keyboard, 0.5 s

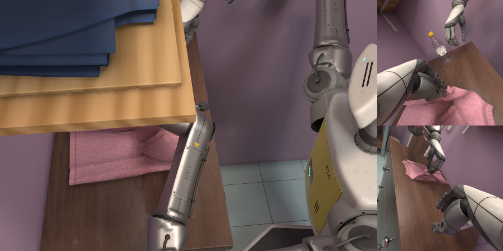R -14 866 1024, -14 99 -3, -66 -11 -75, 38, tips 14 24 134, 25 77 135, 6 78 135, -11 79 132. L -75 890 773, -5 97 25, 46 24 -85, 0, tips 17 -42 135, 26 -54 136, 6 -55 136, -11 -52 132. Base. Camera 1150, 1 77 63, 100 -1 0

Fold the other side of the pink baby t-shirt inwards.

L> d4 f9 s31 i4 e3 j2 thumb 0 0 1
